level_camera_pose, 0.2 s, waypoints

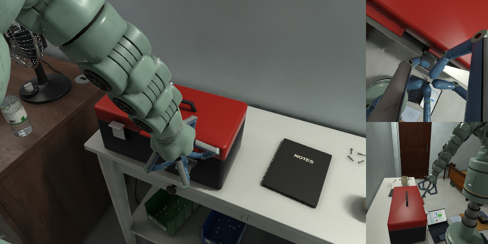R 1 576 497, 17 91 37, 72 13 -68, 9, tips 0 0 191, 15 -5 133, 9 13 133, -9 13 133, -15 -5 133. Camera 703, -1 67 75, 100 1 0
R500644374517591537572513432009t500500500i500500500m500500500r500500500l500500500

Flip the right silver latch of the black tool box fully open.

R500647373517591537572513432009
